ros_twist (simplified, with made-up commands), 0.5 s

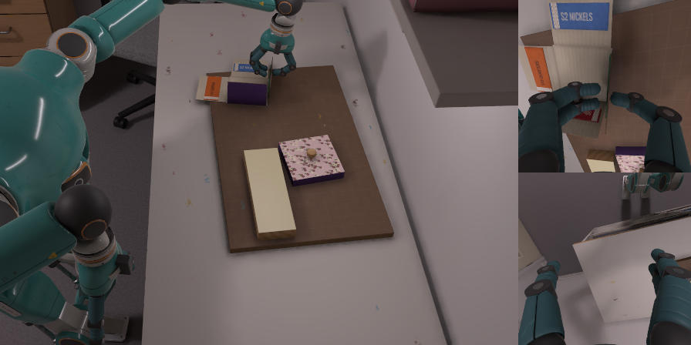R 336 -351 265, 0 0 -100, 0 100 0, 126, tips 0 -75 146, 12 74 147, -12 74 147. L 522 482 82, -16 0 -99, 99 4 -16, 13, tips 0 16 129, 12 -13 131, -12 -14 132. Base. Camera 584 -793 1106, -4 66 -75, 99 10 4

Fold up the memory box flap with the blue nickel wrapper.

right_twist: {linear: {x: 0.000, y: 0.000, z: 0.000}, angular: {x: 0.00, y: 0.00, z: 0.00}}
right_gripper: {position: 0.126}
right_thumb: {thumb_x: 0.000, thumb_y: 0.000, thumb_z: 0.000}
right_index: {index_x: 0.000, index_y: 0.000, index_z: 0.000}
right_middle: {middle_x: 0.000, middle_y: 0.000, middle_z: 0.000}
left_twist: {linear: {x: 0.000, y: 0.000, z: 0.031}, angular: {x: 0.00, y: 0.00, z: 0.00}}
left_gripper: {position: 0.044}
left_thumb: {thumb_x: 0.000, thumb_y: 0.036, thumb_z: 0.006}
left_index: {index_x: 0.000, index_y: -0.037, index_z: 0.004}
left_middle: {middle_x: 0.000, middle_y: -0.036, middle_z: 0.003}
cmd_vel: {linear: {x: 0.000, y: 0.000}, angular: {z: 0.000}}
